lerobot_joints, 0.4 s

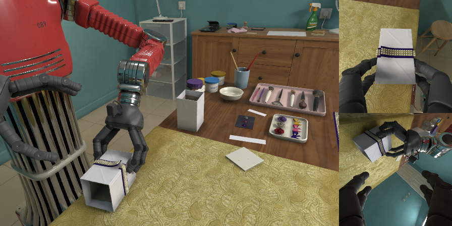R joints 68 82 -70 131 77 -29 -32, 497 -219 228, 60 61 -52, -15 72 68, 116, tips 18 -66 147, 18 66 147, -18 66 147, -18 -66 146. L joints 68 18 -80 92 -109 52 -101, 517 -123 58, 12 -63 -77, -98 -19 0, 70, tips 18 43 147, 18 -44 147, -18 -44 147, -18 44 146. Torso joints 383. Camera 860 -447 437, -44 77 -47, 88 48 -4
{"right_j1.pos": 67.8, "right_j2.pos": 81.8, "right_j3.pos": -70.1, "right_j4.pos": 131.1, "right_j5.pos": 77.1, "right_j6.pos": -28.5, "right_j7.pos": -31.5, "right_grip.pos": 92, "right_thumb_x.pos": 18.4, "right_thumb_y.pos": -66.1, "right_thumb_z.pos": 146.8, "right_index_x.pos": 18.4, "right_index_y.pos": 66.3, "right_index_z.pos": 146.7, "right_middle_x.pos": -18.4, "right_middle_y.pos": 66.3, "right_middle_z.pos": 146.7, "right_ring_x.pos": -18.4, "right_ring_y.pos": -66.3, "right_ring_z.pos": 146.4, "left_j1.pos": 67.9, "left_j2.pos": 18.2, "left_j3.pos": -79.9, "left_j4.pos": 91.5, "left_j5.pos": -109.3, "left_j6.pos": 52.3, "left_j7.pos": -100.5, "left_grip.pos": 56, "left_thumb_x.pos": 18.4, "left_thumb_y.pos": 42.6, "left_thumb_z.pos": 146.9, "left_index_x.pos": 18.4, "left_index_y.pos": -43.6, "left_index_z.pos": 146.7, "left_middle_x.pos": -18.4, "left_middle_y.pos": -43.5, "left_middle_z.pos": 146.5, "left_ring_x.pos": -18.4, "left_ring_y.pos": 43.5, "left_ring_z.pos": 146.0, "t1.pos": 382.6}

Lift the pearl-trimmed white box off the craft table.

{"right_j1.pos": 67.8, "right_j2.pos": 81.9, "right_j3.pos": -70.1, "right_j4.pos": 131.1, "right_j5.pos": 77.1, "right_j6.pos": -28.5, "right_j7.pos": -31.5, "right_grip.pos": 92, "right_thumb_x.pos": 18.4, "right_thumb_y.pos": -66.1, "right_thumb_z.pos": 146.8, "right_index_x.pos": 18.4, "right_index_y.pos": 66.8, "right_index_z.pos": 146.4, "right_middle_x.pos": -18.4, "right_middle_y.pos": 66.8, "right_middle_z.pos": 146.4, "right_ring_x.pos": -18.4, "right_ring_y.pos": -66.8, "right_ring_z.pos": 146.4, "left_j1.pos": 67.9, "left_j2.pos": 18.2, "left_j3.pos": -79.9, "left_j4.pos": 91.5, "left_j5.pos": -109.3, "left_j6.pos": 52.4, "left_j7.pos": -100.5, "left_grip.pos": 41, "left_thumb_x.pos": 18.4, "left_thumb_y.pos": 33.5, "left_thumb_z.pos": 146.0, "left_index_x.pos": 18.4, "left_index_y.pos": -26.9, "left_index_z.pos": 144.7, "left_middle_x.pos": -18.4, "left_middle_y.pos": -26.6, "left_middle_z.pos": 144.6, "left_ring_x.pos": -18.4, "left_ring_y.pos": 27.9, "left_ring_z.pos": 144.8, "t1.pos": 382.6}
